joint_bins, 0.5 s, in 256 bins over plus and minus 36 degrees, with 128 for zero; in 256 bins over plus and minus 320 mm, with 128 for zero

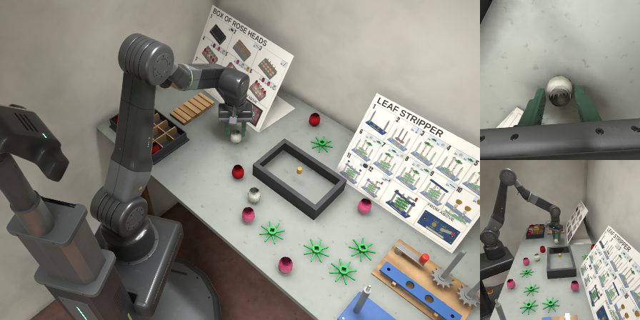R joints 19 35 87 0 57 -35, 496 -222 45, 0 0 -100, -26 97 0, 41. Torso joints 346. Base. Camera -513 -497 1151, 62 16 -77, 25 -97 0

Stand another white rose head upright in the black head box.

125 114 123 128 147 131 81 128 128 128 128
